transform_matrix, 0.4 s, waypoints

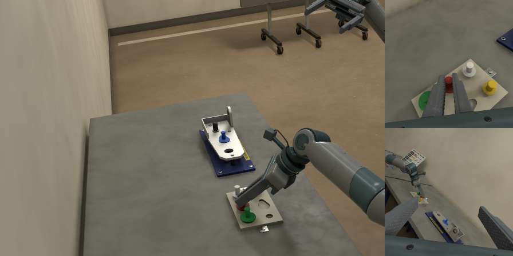R 364 -431 337, 65 76 -7, 72 -58 38, 128. L 699 155 39, 69 -23 -69, -32 -95 0, 15. Base. Camera 700 1313 817, 8 -90 -43, -99 -3 -12
right matrix: -0.250 0.719 0.648 0.364 0.299 -0.580 0.758 -0.431 0.921 0.384 -0.070 0.337; gripper: 0.128
left matrix: 0.653 -0.323 0.685 0.699 -0.226 -0.946 -0.231 0.155 0.723 -0.004 -0.691 0.039; gripper: 0.015
base: 0.000 0.000 0.000

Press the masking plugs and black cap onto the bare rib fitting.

right matrix: -0.251 0.718 0.649 0.364 0.300 -0.579 0.758 -0.431 0.920 0.385 -0.070 0.337
left matrix: 0.652 -0.324 0.685 0.700 -0.226 -0.946 -0.231 0.146 0.723 -0.004 -0.690 0.094; gripper: 0.000
